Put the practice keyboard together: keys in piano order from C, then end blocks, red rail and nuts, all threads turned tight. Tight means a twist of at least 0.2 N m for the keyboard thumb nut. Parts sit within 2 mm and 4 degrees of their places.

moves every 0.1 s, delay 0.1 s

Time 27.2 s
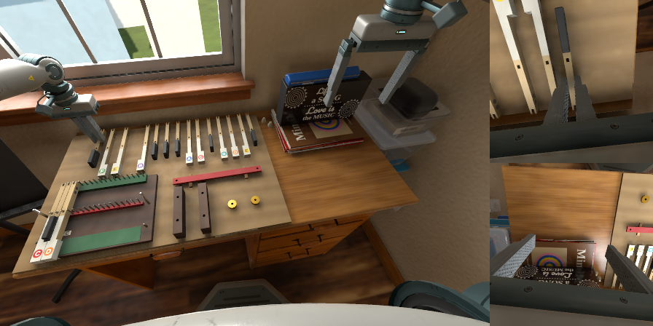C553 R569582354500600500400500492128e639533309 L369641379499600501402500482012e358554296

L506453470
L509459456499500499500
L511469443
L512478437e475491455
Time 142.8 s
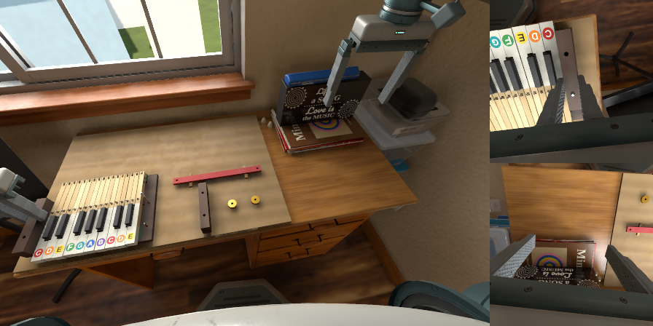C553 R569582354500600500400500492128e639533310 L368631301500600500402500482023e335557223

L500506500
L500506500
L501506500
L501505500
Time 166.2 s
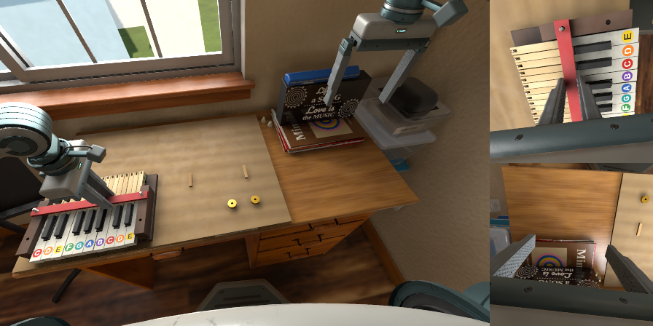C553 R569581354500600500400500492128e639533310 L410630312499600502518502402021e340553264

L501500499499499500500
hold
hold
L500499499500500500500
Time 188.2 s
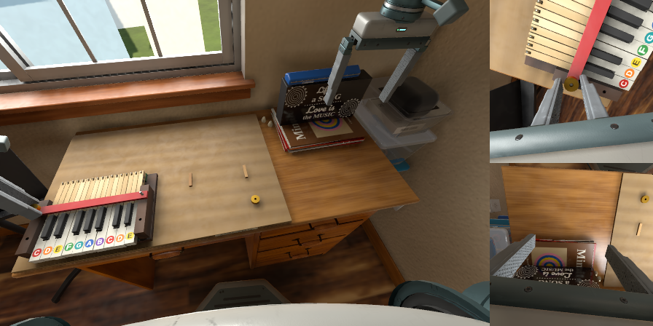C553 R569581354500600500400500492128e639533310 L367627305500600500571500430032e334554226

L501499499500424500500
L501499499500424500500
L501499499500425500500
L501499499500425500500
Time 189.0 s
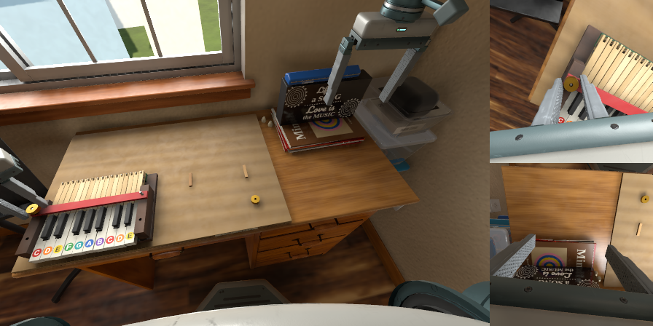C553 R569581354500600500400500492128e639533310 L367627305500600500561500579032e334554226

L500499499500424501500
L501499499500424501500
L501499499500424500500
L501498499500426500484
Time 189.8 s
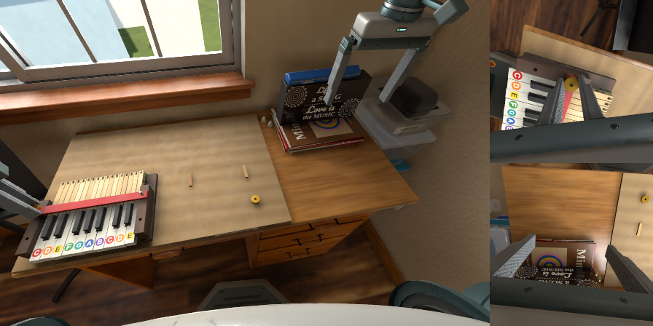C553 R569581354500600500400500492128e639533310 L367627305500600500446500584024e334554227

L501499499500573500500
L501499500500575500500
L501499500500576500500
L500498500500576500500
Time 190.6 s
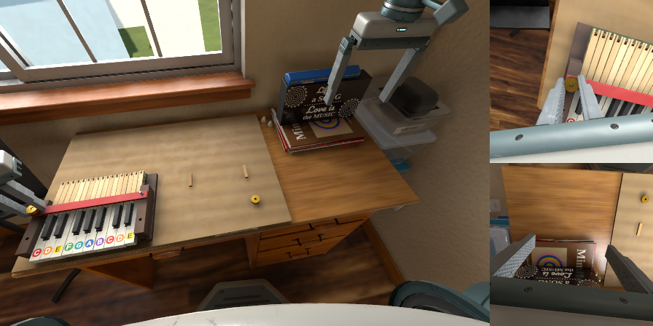C553 R569581354500600500400500492128e639533310 L367627305500600500589500546024e334554227

L501498499501575500500
L501498499500575500500
L501498499500576500500
L501498499500576500500
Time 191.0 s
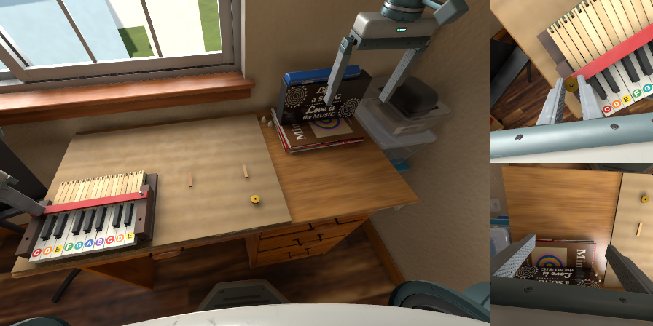C553 R569581354500600500400500492128e639533310 L367628305500600500593500464023e334553226

L501498499500576500500
L500498499500576500500
L500498499500576500500
L500498499500576500500
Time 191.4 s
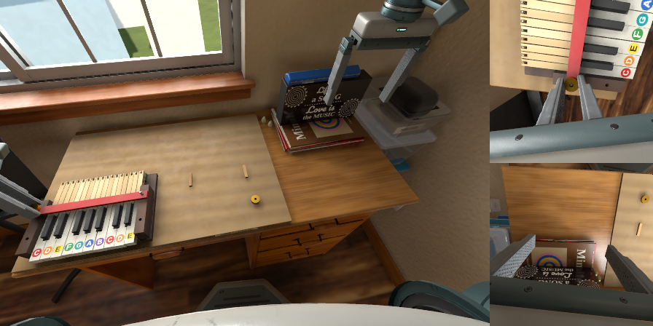C553 R569581354500600500400500492128e639533310 L367628305500600500535500406023e334553226

L500498499500576500500
L500498499500576500500
L500498499500575500500
L500498500500575500500
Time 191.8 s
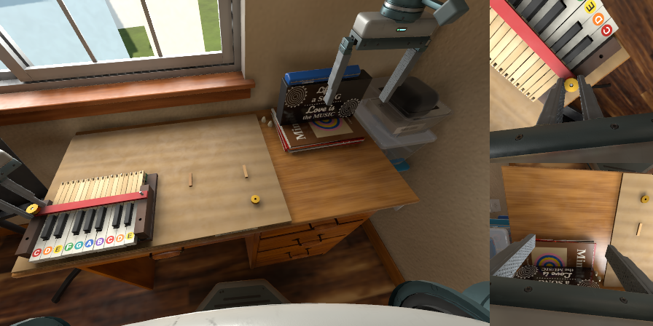C553 R569581354500600500400500492128e639533310 L367628305501600500452500412023e334553226

L500498500500576500500
L500498500500576500500
L500498500500576500500
L500498500501554500500
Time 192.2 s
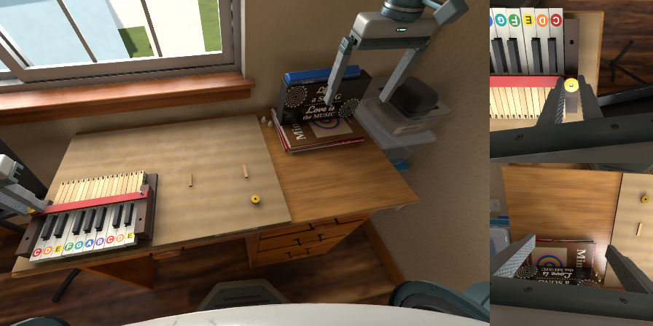C553 R569581354500600500400500492128e639533310 L367628305500600499403500478023e334554227

L501498500501510500500
L501498500501467500510
L501498500501439500509
L501498500500428500500
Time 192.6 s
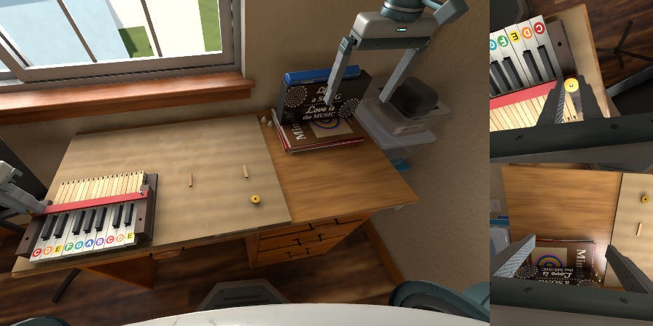C553 R569581354500600500400500492128e639533310 L367628305500600499401500488023e334554227

L501498500500425500500e499503501
L500498500500424500500
L500498500500424500500
L500498499500424500500
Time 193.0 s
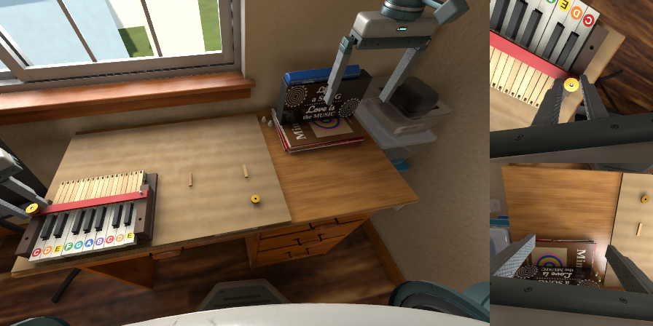C553 R569580354500600500400500492128e639533310 L367627305501600500442500418032e334553227

L501499499500424500500
L501499499500424500500
L501499499500424500500
L501499499500424500500
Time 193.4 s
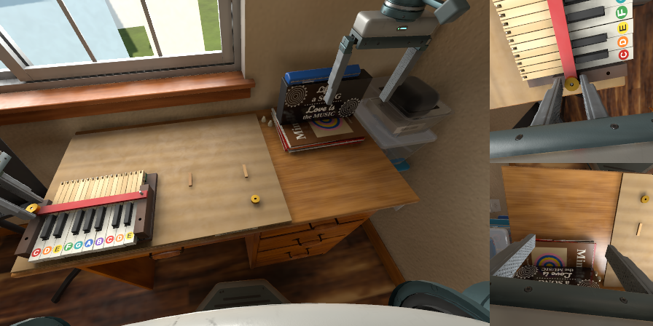C553 R569580354500600500400500492128e639533310 L367627305501600500524500403032e334553226

L501499499500424500500
L501499499500424500500
L500499499500425500500
L500499499500425500500
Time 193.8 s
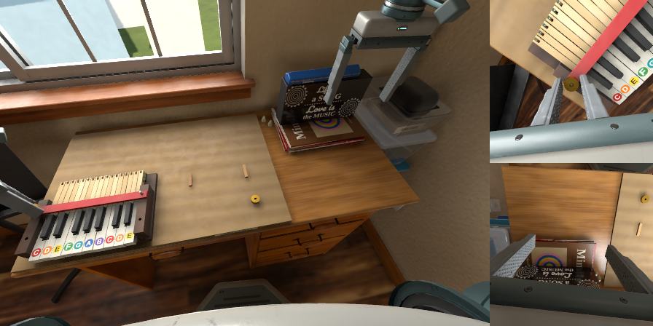C553 R569580354500600500400500492128e639533310 L367627305500600500589500454032e334553226

L500499499500424500500
L501499499500424500500
L501499499500424500500
L501499499500424500500
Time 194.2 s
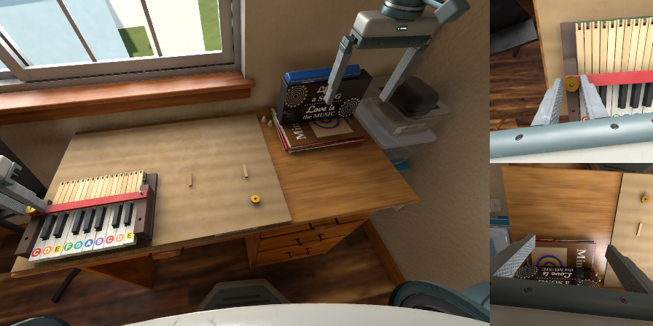C553 R569580354500600500400500492128e639533310 L367627305500600500593500536032e334553226

L501499499500424500500
L501499499500425500500
L500499499500425500500
L500499499500425500500
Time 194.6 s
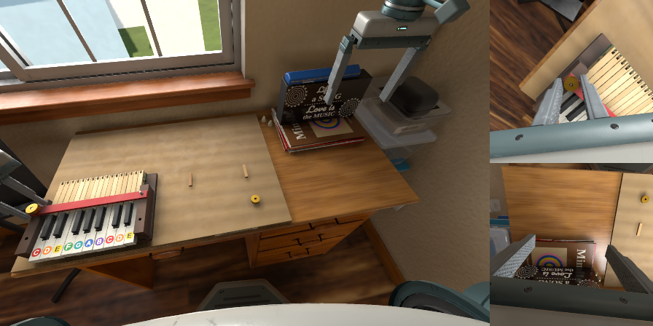C553 R569580354500600500400500492128e639533310 L367627305500600500535500594032e334553226

L500499499500424500500
L501499499500424500500
L501499499500429500500
L501499499500450500500
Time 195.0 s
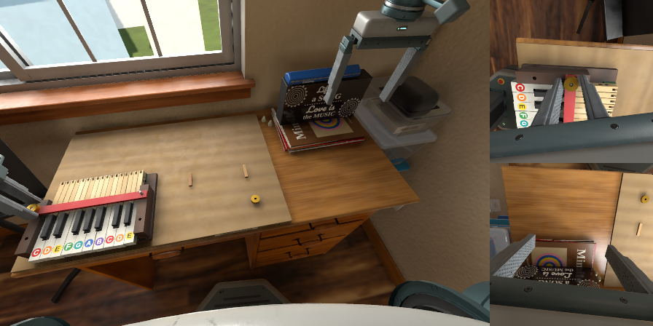C553 R569580354500600500400500492128e639533310 L367627305500600500453500588032e334553226

hold
L501499499500490500500
hold
hold
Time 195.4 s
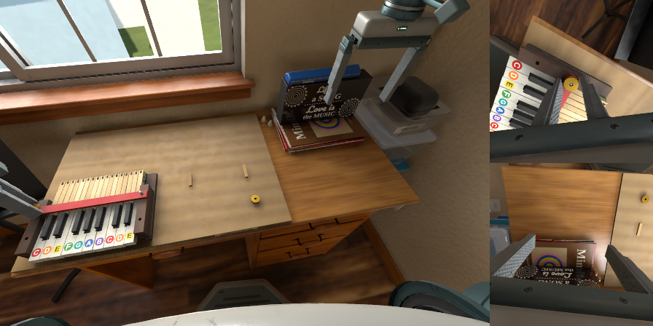C553 R569580354500600500400500492128e639533310 L367627305500600500426500568032e334553226

L500499499500504500484
L500499499500524500500
L500499499500546500500
L500499499500564500500
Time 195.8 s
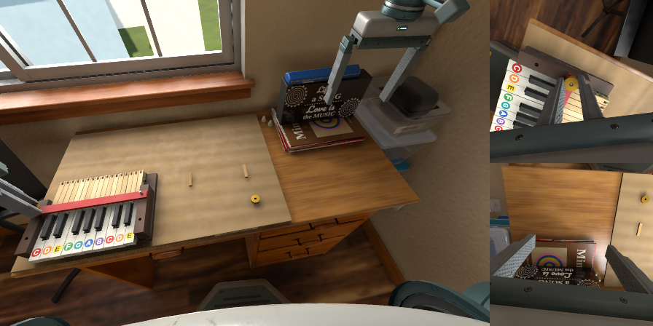C553 R569580354500600500400500492128e639533310 L367627305500600500435500576024e334553227

L500499499500572500492
L500499499500575501500
L500499499500576501500
L500499499500576501500
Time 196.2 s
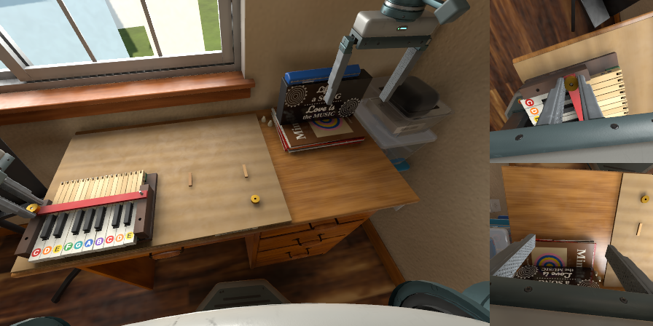C553 R569580354500600500400500492128e639533310 L367627305500600500509500600023e334553226

L500499500500576500500
L500499500500576500500
L500499500500576500500
L500499500500576500500
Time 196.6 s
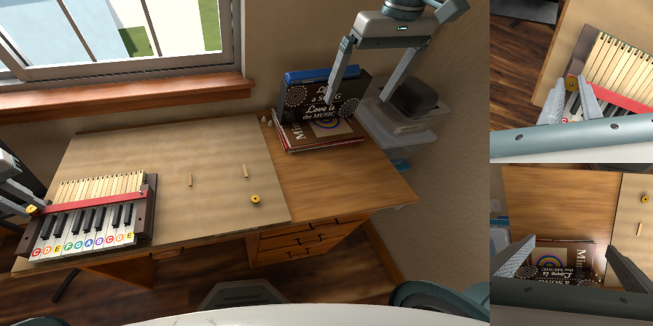C553 R569580354500600500400500492128e639533310 L367627305500600500581500559023e334553227

L500499500500576500500
L501499500501576500500
L501499500501576500500
L501499500501576500500
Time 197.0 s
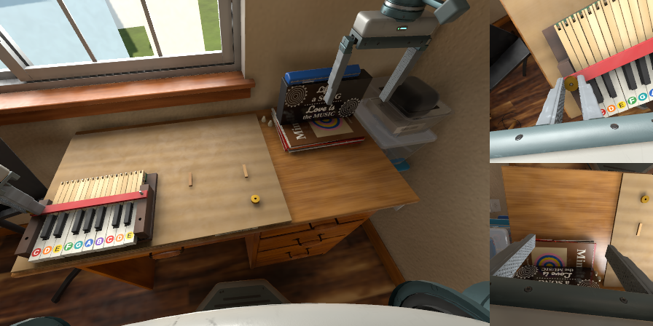C553 R569580354500600500400500492128e639533310 L367627305500600500598500478023e334553227

L501499500501576500500
L501499500500575500500
L501499500500575500500
L501499500500576500500
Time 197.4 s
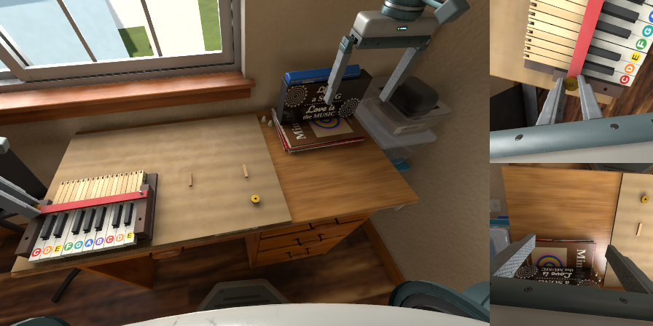C553 R569580354500600500400500492128e639533310 L367627305500600500548500412023e334552227

L501498499500576500500
L501498499500576500500
L501498499500576500500
L501498499500576500500
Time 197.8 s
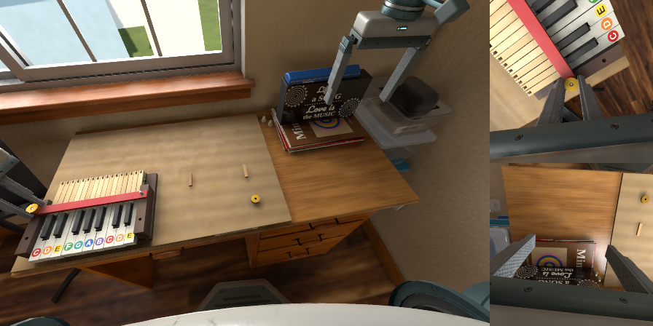C553 R569580354500600500400500492128e639533310 L367627305500600500466500406023e334552227

L501498499500576500500
L501498499500576500500
L501498499500576500500
L501498499500574500500
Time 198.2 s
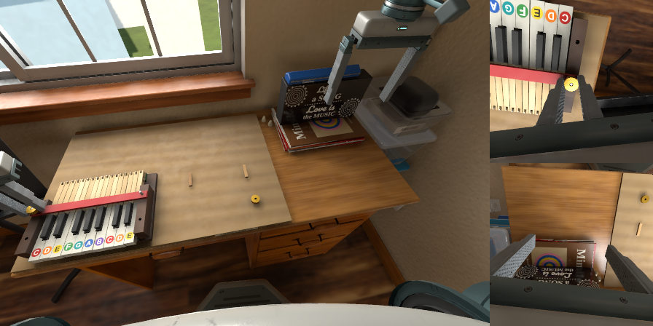C553 R569580354500600500400500492128e639533310 L367627305500600500407500464023e334552227

L501498499500542500500
L501498499500496500510
L501498499500456500509
L501498499500434500500
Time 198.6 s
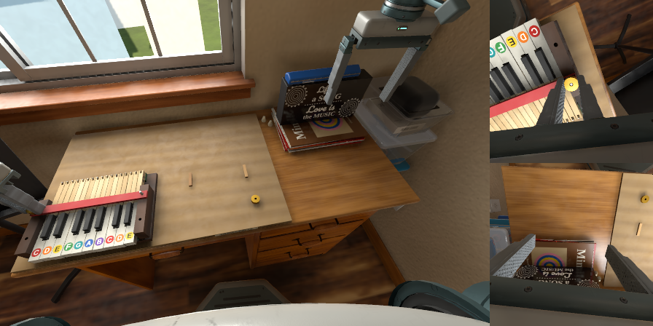C553 R569580354500600500400500492128e639533310 L367627305500600500400500500023e334553227

L501498499500427500500
L501498499500425500500
L501499499500425500500
L500499499500424500500
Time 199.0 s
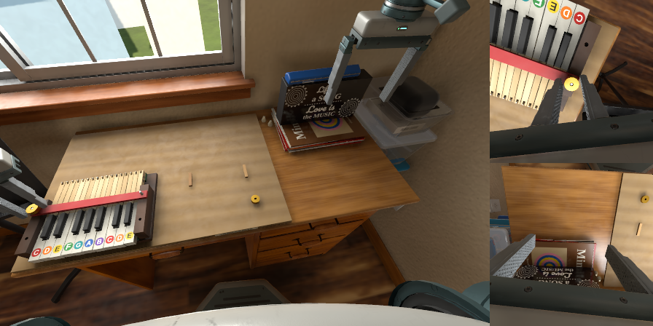C553 R569580354500600500400500492128e639533310 L367627305500600500431500428032e334552227

L500499499500424500500
L500499499500424500500
L501499499500424500500
L501499499500424500500
